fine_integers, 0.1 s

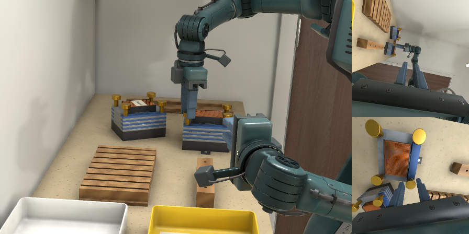R 403 -249 100, 0 0 -100, -20 98 0, 31. L 410 212 219, 9 -100 1, 1 1 100, 17. Base. Camera 646 1118 553, -15 -94 -32, -99 14 5
40289,-24913,10043,-3163,31250,2,3069,41035,21208,21918,15624,833,650,1693,0,0,0

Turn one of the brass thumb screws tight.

40273,-24889,10045,-10112,29737,4,1569,41032,21206,21933,15627,830,653,1693,9,0,3
